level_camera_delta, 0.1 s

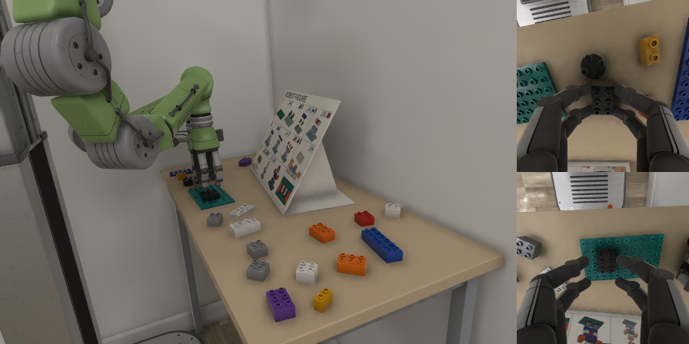R -159 297 883, 0 100 2, -37 -2 93, 36, tips 19 -26 146, 18 27 146, -18 26 146, -18 -26 146. L -212 340 1067, 0 100 0, -21 0 98, 26, tips 18 20 146, 18 -21 146, -18 -21 146, -18 21 146. Base. Camera 363, -2 31 95, 100 8 0

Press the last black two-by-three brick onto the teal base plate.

R509480480499507500503t500499501i500501501m500501501r500499501 L500486499500499500484t500466480i500546470m500546469r500454469 B500500500
